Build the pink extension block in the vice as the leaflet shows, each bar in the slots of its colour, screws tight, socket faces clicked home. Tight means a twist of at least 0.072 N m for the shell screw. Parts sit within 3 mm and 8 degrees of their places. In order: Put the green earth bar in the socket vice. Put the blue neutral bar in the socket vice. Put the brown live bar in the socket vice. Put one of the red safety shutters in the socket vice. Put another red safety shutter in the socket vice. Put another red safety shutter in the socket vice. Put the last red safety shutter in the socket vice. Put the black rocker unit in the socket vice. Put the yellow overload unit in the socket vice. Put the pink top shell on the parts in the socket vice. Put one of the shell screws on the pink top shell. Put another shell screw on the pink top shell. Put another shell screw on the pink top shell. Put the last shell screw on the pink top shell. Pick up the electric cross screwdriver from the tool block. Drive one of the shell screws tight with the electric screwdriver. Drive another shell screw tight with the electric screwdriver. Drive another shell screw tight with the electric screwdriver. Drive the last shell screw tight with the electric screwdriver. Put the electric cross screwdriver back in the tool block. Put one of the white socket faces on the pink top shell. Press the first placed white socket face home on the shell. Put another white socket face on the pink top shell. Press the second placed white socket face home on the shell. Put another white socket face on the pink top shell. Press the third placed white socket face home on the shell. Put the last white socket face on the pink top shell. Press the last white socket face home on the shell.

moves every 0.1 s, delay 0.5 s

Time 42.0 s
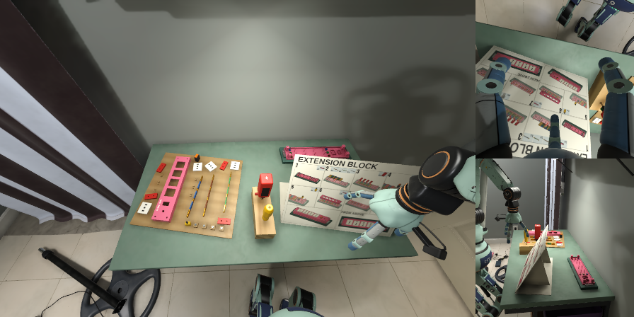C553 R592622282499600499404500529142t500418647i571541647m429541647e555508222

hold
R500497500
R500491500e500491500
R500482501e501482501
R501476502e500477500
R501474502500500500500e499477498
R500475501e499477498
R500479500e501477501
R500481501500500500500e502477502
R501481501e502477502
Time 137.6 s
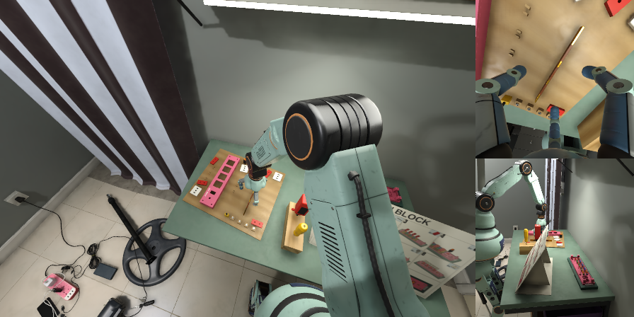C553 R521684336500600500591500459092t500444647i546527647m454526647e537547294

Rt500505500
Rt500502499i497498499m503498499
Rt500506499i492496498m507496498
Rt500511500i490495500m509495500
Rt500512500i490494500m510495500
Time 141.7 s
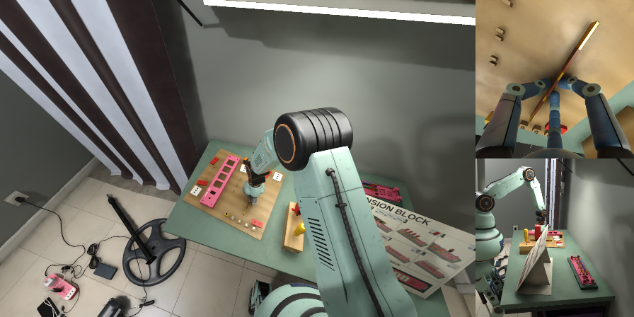C553 R522698336500600500591500458014t500485646i513507647m486508647e535557300

Rt500506497i496496497m505496497
Rt500508495i493494495m507494495
Rt500509496i493494495m508494495
Rm507495496
Ri494495496m506495496
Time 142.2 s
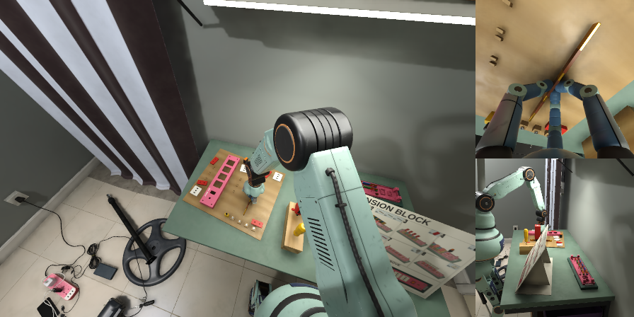C553 R522698336500600500591500458004t500487645i507505644m492505644e535557300

hold
Ri493494496m506494496
hold
hold
R500492500
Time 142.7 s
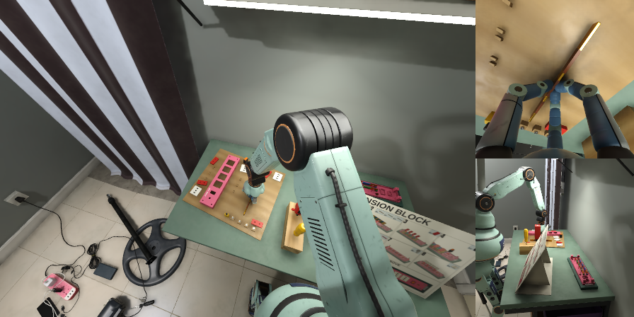C553 R522698336500600500591500458002t500489645i506505643m494504643e535557300

R501484500
R507477500501502500500
R516474501500505500500
R533481503500510500500
R549490503501515500500i495494496
R558495504501518500500
R560496504500519500500
R561496505501519500500t500508496i492495495m508495495
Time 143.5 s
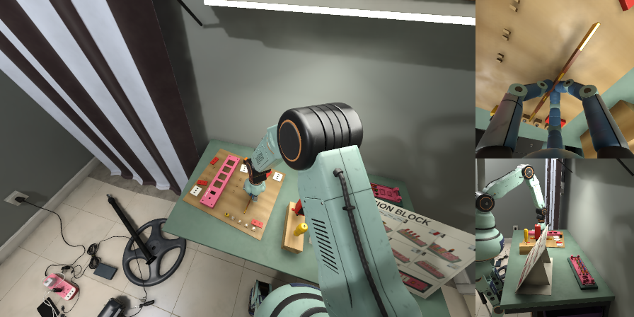C553 R523691336500600500590500457002t500489645i506504644m493504644e537552297

R561496505501519499500
R562496504501520499500
R561496504501519500500
R561497504501519500500
R561498505501519500500
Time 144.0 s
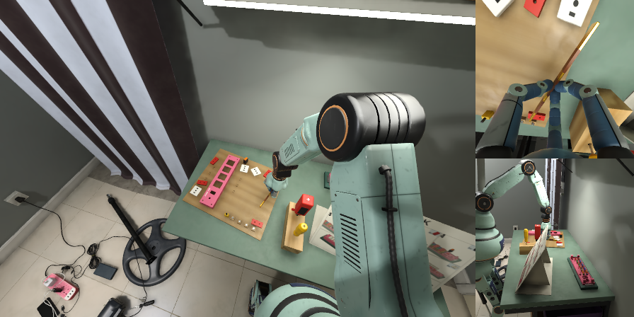C553 R548685338500600501575501434002t500489645i506504644m494504644e553546296

R561498504501519500500
R561498504501519500500
R562498504501519500500
R562499505501519500500
R561499505501519500500
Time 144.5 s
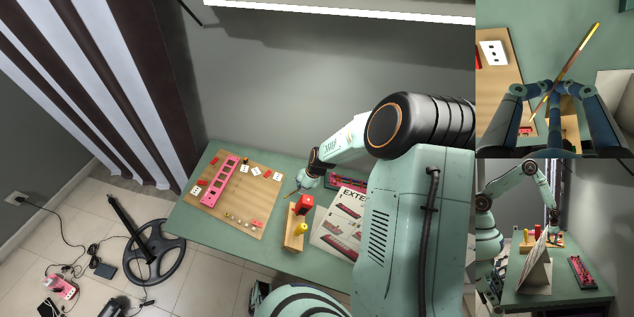C553 R582683341500600503546503411001t500489645i506504643m494504644e573546294

R561500504502519500500
R559500504502519500500
R556500504501518500500
R548499504501515500500
R538501503501512500500
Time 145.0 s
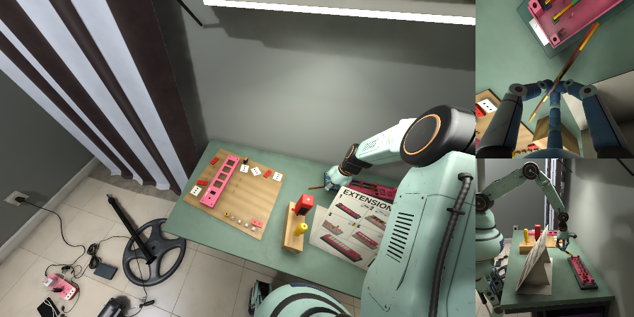C553 R615683343500600505512505401001t500489645i506504643m494504644e591552292

R525507502501508500500
R513514501501504500500
R506514500
R502511500
R500506500
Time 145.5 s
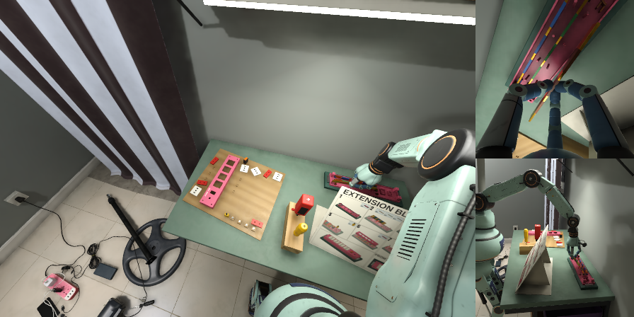C553 R646683346500600507479507403001t500489645i506504643m494504644e605563289

hold
hold
hold
hold
hold
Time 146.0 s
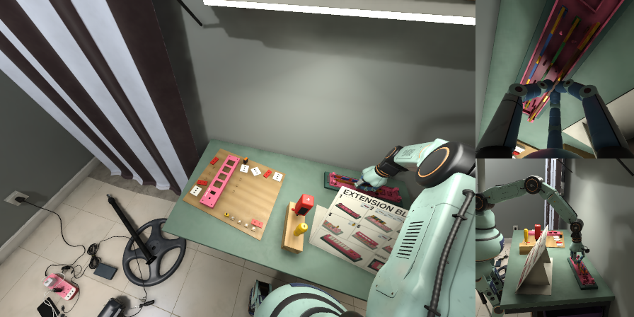C553 R653689346500600508471507405001t500489645i506504643m494504644e610570290

hold
R498502500500500499500
R497505499500500498500
R498507499500500498500
R499506500
R500505499
R500503499
R500502500
